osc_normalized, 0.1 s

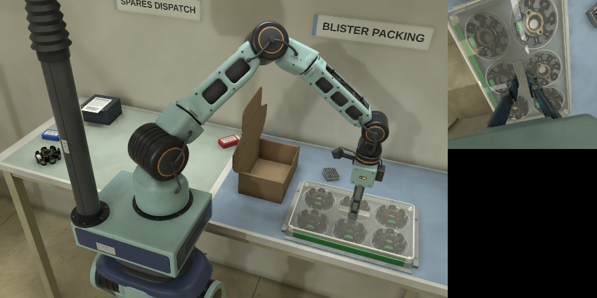R 335 -453 58, -1 1 -100, 100 0 -1, 21. Base. Camera -660 -422 897, 77 29 -56, 36 -93 1

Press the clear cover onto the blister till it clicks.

[0.000, 0.000, 0.000, 0.000, 0.000, 0.000, 0.77, 0.000, 0.000, 0.000]
